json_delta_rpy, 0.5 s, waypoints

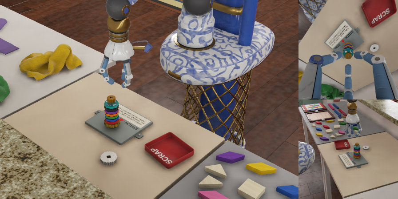R 502 29 193, 1 0 -100, 96 28 1, 36, tips 0 -27 145, 22 13 145, -22 13 145. Base. Camera 1387 925 980, -62 -54 -56, -66 75 2

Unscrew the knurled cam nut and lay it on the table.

{"arm": {"position": {"x": 19.9, "y": -17.2, "z": -29.1}, "rotation": {"roll": 0.4, "pitch": 0.0, "yaw": -33.0}, "grip": 0.29, "thumb": {"thumb_x": 0.0, "thumb_y": -2.8, "thumb_z": 1.0}, "index": {"index_x": 2.1, "index_y": 1.2, "index_z": 1.3}, "middle": {"middle_x": -2.1, "middle_y": 1.2, "middle_z": 1.3}}}
